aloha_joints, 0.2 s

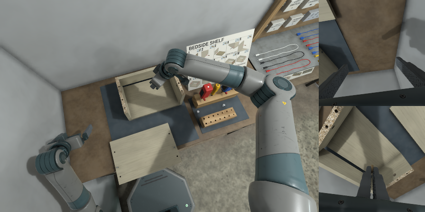R joints 71 43 -77 101 74 -72 22, 666 -174 1097, 22 27 -94, -58 81 10, 6. L joints 10 3 1 129 4 -104 2, 573 256 1037, 57 0 -82, 0 100 0, 128. Torso joints 920. Base. Camera 301 -80 1810, 33 -11 -94, -32 -95 0
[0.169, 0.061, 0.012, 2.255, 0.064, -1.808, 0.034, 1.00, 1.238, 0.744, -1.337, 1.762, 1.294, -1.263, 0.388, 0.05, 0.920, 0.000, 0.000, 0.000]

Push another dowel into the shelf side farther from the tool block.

[0.168, 0.061, 0.013, 2.254, 0.066, -1.808, 0.034, 1.00, 1.280, 0.559, -1.375, 1.588, 1.276, -1.269, 0.330, 0.00, 0.920, 0.000, 0.000, 0.000]
